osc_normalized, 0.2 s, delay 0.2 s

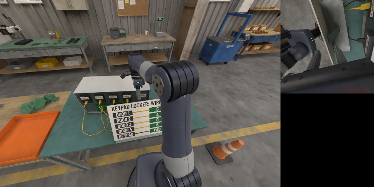R 441 165 320, -40 -8 -91, 90 15 -41, 40. Base. Head 0 45. Camera 23 154 760, 71 0 -70, 0 -100 0

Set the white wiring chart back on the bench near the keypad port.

[-0.179, -0.069, 0.142, 0.024, -0.149, 0.000, 0.05, 0.000, 0.000, 0.000, 0.000, 0.000]
